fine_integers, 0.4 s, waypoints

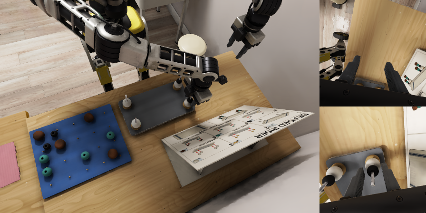R 467 145 70, 0 0 -100, 100 -1 0, 36. L 377 370 175, 0 0 -100, 100 4 0, 53. Base. Camera 682 -173 740, -32 26 -91, 42 90 11
46731,14547,7035,-22256,-22136,15,3649,37660,37022,17538,-21740,-22673,18,5254,0,0,0

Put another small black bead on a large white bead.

46528,13172,12423,-20788,-23524,5,3649,37684,37049,17558,-21740,-22673,17,5254,-5,0,0
